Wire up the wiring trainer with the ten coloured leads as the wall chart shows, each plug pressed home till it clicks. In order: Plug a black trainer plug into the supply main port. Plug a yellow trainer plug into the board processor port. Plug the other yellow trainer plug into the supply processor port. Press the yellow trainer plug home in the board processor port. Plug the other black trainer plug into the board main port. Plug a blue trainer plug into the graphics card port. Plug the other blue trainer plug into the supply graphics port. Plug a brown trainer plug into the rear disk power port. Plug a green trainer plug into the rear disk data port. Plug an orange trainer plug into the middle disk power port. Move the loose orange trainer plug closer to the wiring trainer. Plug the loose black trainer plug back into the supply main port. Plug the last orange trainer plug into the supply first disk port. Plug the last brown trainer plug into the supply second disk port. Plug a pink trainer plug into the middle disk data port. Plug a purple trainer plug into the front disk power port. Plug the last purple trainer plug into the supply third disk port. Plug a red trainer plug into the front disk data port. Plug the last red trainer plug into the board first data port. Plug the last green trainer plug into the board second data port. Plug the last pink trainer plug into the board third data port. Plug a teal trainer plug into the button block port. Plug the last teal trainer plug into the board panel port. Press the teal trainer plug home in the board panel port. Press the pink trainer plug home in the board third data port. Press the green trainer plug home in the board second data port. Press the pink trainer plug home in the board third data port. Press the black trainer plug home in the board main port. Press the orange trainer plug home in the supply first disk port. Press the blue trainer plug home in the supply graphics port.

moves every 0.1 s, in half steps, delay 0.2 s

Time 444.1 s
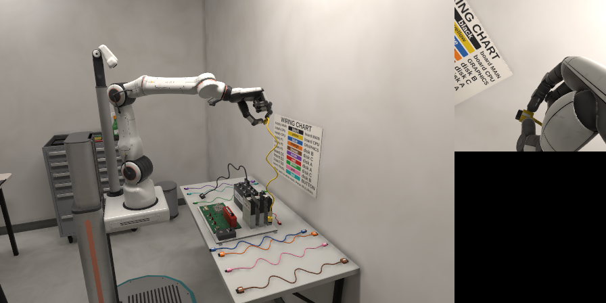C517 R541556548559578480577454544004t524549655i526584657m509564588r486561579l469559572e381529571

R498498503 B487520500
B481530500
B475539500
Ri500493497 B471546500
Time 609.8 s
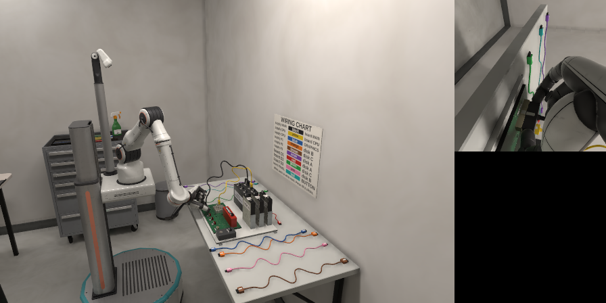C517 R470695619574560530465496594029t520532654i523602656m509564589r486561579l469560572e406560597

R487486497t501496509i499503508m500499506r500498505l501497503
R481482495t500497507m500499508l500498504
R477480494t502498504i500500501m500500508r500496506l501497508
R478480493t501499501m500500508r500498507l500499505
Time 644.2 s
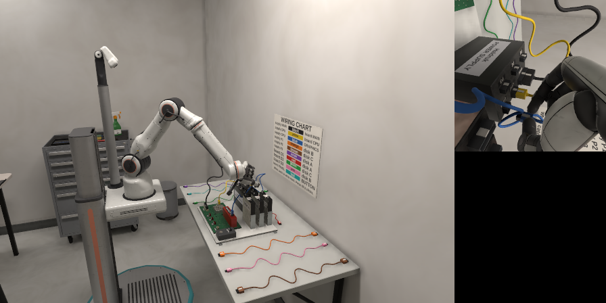C517 R539658616575556536459497591001t524550655i526581657m509564589r486562579l469560571e435548581

R495500506i501493496
hold
hold
hold
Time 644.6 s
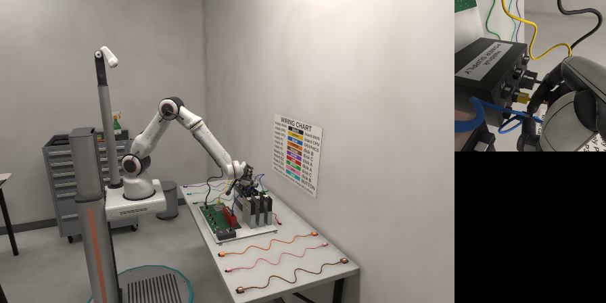C517 R538659618576556534459500591001t524550655i526581657m509564588r486562579l469560571e434547582

hold
R497504500504500495500
R497508498507502491500
R495510496510502485500t501509496m500500501
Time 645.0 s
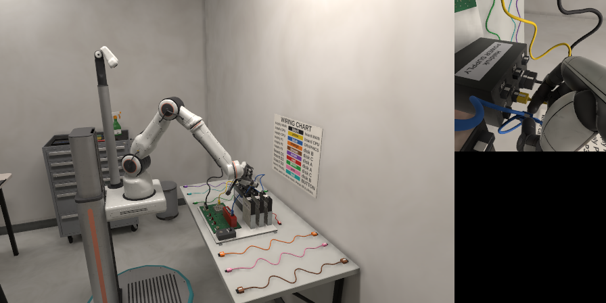C517 R538659618576556535459500591001t525550655i526581657m509564588r486562579l469560571e434547582

R495510496510500485500t500508497
R497508498507500491500t501509496
R498506499t501508497i502492497
R499504502
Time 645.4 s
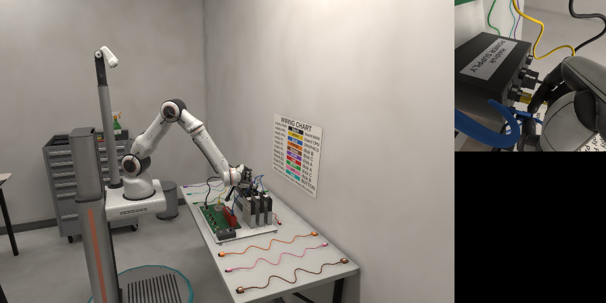C517 R538661618581546538459497591001t524550655i526581657m509564589r486562579l469560571e437549580

R497504500i501492496
R497504500
R498504499
Rt501510496i502491496
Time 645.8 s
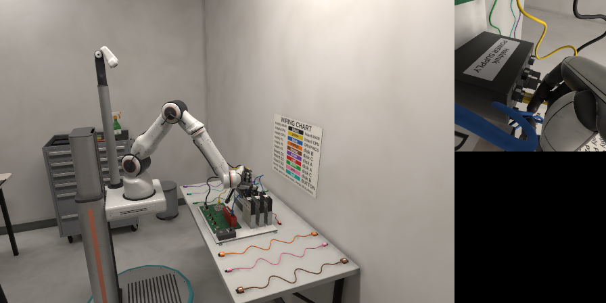C517 R538662618581545538459497591001t524550655i526581657m509564589r486562579l469560571e438550579

Rt501511495i502490495
Rt501513494i502488494
Rt502515493i503486492
Rt502517492i503484491
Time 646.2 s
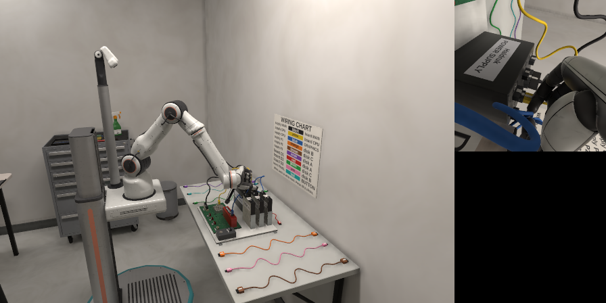C517 R538663618581545538459497591001t524550655i526581657m509564589r486562579l469560571e438551579

R498504499502500501500t502518491
R498508499503500502500i503483490
R498512499505500504500
R501514498503500505500
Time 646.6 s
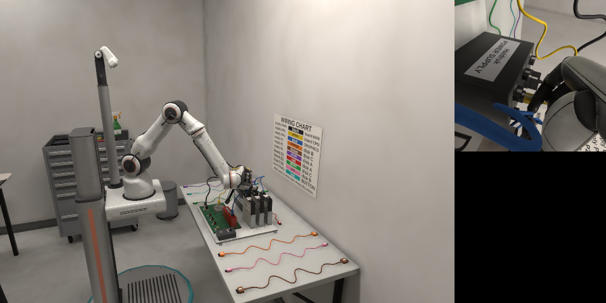C517 R538663618581545538459496591001t524550655i526581657m509564589r486562579l469560571e439551579

R501518498503500505500
R500518497505500504500
R498516499
R498516499
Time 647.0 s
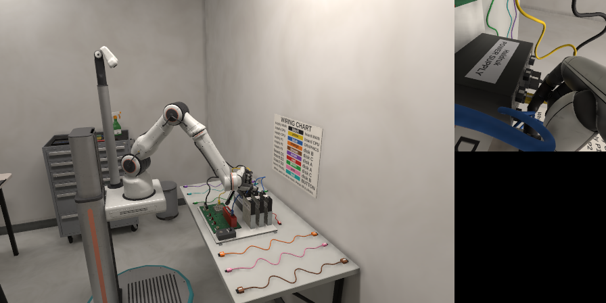C517 R538664618580546539460492591001t521551655i525582657m509564589r486562579l469560571e440553578

hold
R498512499497500500500
R498506499496500499500
R497502500495500496500
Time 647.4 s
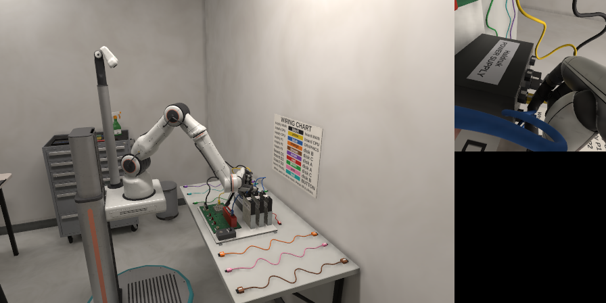C517 R538665618579546540460490591000t520551654i525582658m509564589r486562579l469560571e441554578

R497502500495500496500
hold
R498502499
hold
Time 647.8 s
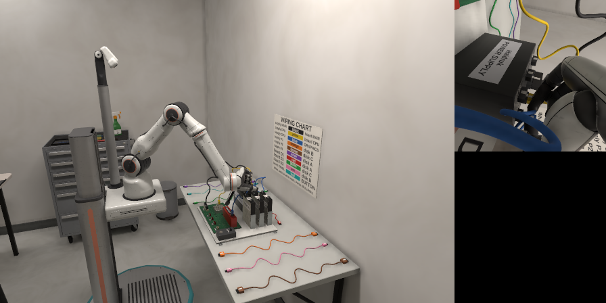C517 R538665618580545539460494591000t521551654i525582658m509564589r486562579l469560571e440553578

hold
R498500499
R498496499
R498492499
R500488500t505515493i503484491
R500484500498500506500t504511495i503488494m500500499
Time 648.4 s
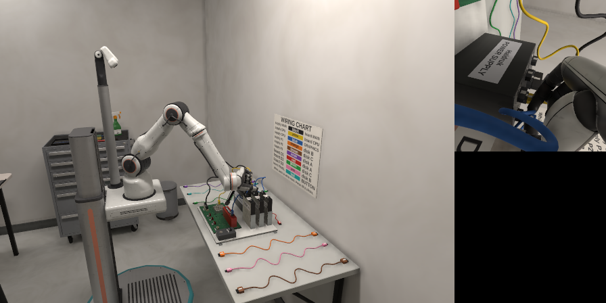C517 R538664618580546539460494591001t522551655i525582658m509564589r486562579l469560571e440552578

R500482500494500511500t503508496i502491495
R503482500493500515500t503509496i502490495
R503488500492500517500i501491495
R501492498493500512500
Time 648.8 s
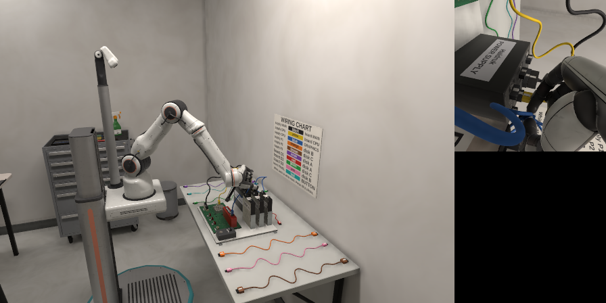C517 R539662618578550538460494591001t523550655i527581657m509564588r486562579l469560571e438550579

R500496500497500508500i501491496m500500501
hold
hold
hold
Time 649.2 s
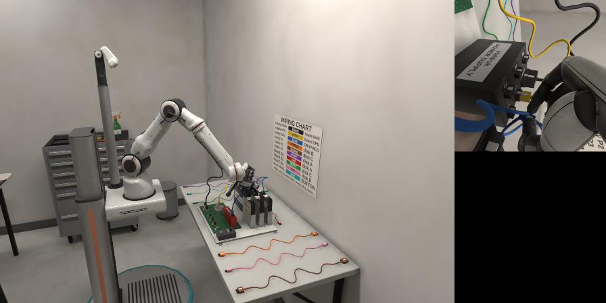C517 R539661617573559535461494592001t523550655i526581657m509564589r486562579l469560571e436549581

R494498501494500501500
R490500500489500504500
R487500500483498505500t502510495i502491495
R487502500481498505500t502509496
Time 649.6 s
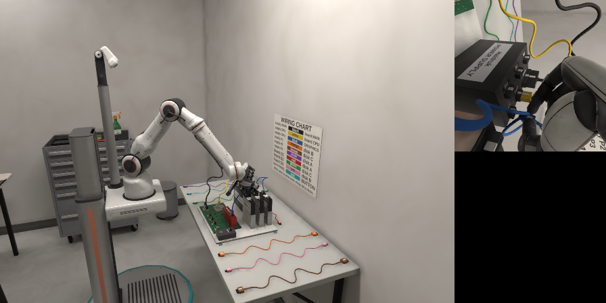C517 R539661617573559534461496592001t523550656i526581657m509564589r486562579l469560571e436548581

R491504495482496503500t502510495
R495506491485496503500t502509496
R497508488485496503500t502511495i501490495
R498506486485496503500t502509496i501491496
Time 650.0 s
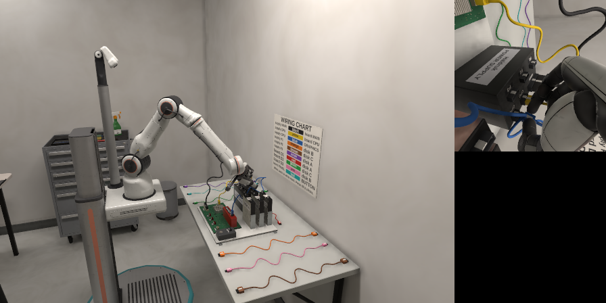C517 R537662617570565527459506591001t523550655i526581657m509564589r486562579l469560571e433546584

R501504486489496501500
R503502487493498499500
R503504487
R503504487497500498500
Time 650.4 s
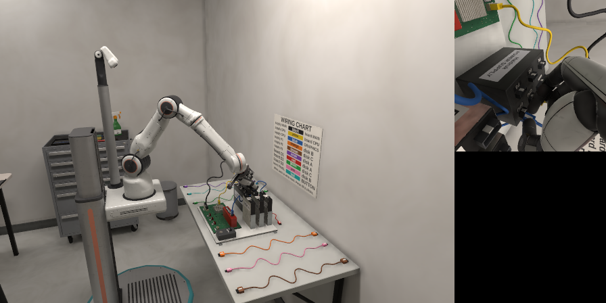C517 R537664613569569523456515588001t523550656i526581657m509564589r486562579l469560571e433545584

R504504485
R507504485
R507504488
R505502491
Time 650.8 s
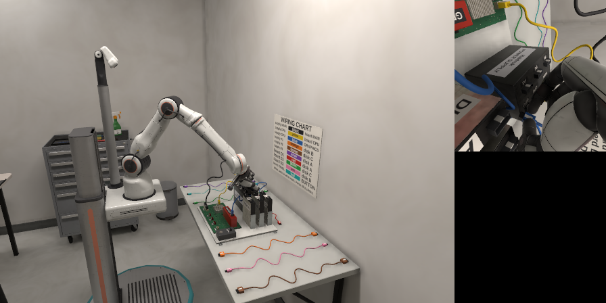C517 R538665610569569521456517588001t523550656i526581658m509564589r486562579l469560571e433546584

hold
hold
hold
R496496505501502496500
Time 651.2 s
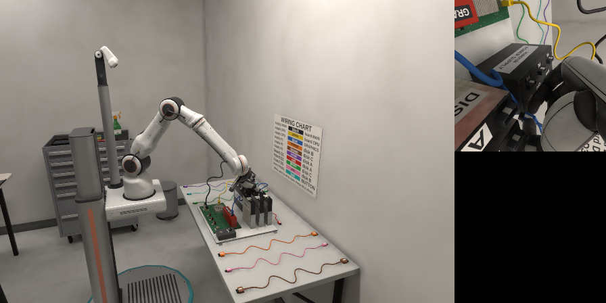C517 R540666609569569522456517588001t523550656i526581658m509564589r486562579l469560571e435547583

R494492511505506491500
R489490517509506489500
R488488518512504489500
R489488520517502485500t503510495i502491495
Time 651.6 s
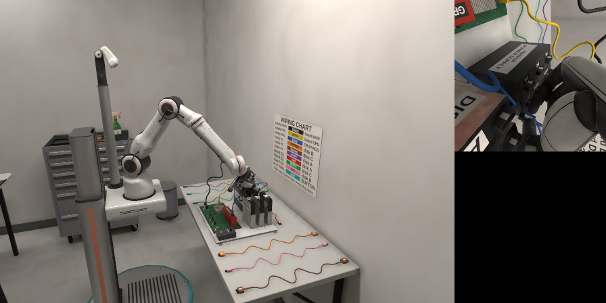C517 R539665610573566521459517590001t523550656i526581658m509564589r486562579l469560571e434546583

R492488519522502479500
R494492518521502476500
R495494516519502477500t502512494i502489494
R496498515516502480500t502511495i502490495
